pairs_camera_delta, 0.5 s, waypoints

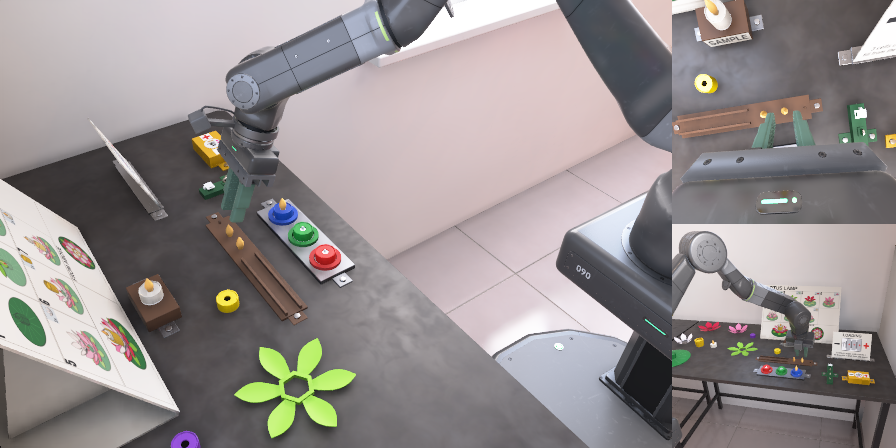R -164 -25 966, -31 83 47, -50 -56 66, 26. Camera 668, 0 -76 -65

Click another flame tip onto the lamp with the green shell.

position x=-10 y=+29 z=+18 rotation rx=+0.0 ry=+0.0 rz=+0.0
